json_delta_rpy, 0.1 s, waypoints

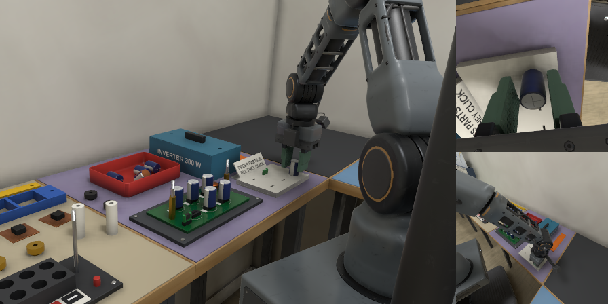R 447 -184 41, 0 0 -100, -96 -29 0, 33. Base. Camera -208 537 378, 75 -58 -32, -59 -80 7

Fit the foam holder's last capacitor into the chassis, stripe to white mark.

{"arm": {"position": {"x": 0.0, "y": 0.0, "z": 0.3}, "rotation": {"roll": -0.1, "pitch": -0.2, "yaw": 0.0}, "grip": 0.00}}
